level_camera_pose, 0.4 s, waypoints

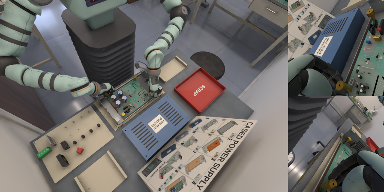R -137 684 373, 0 100 0, 81 0 59, 5, tips 2 30 102, 17 47 104, 3 49 105. L 95 684 389, -1 100 0, -22 0 97, 15, tips 13 -26 104, 18 -53 106, 3 -53 105. Base. Camera 731, 7 88 48, 100 -8 0
R466671343500600500581500559005t500500500i500500500m500500500 L524671347499600500478500597015t500500500i500500500m500500500 B500500500

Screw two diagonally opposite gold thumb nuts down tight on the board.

R466668343500600500579500561013t501494500i499505500m500504500 L524671347500600500482500598013i500499499m500507501
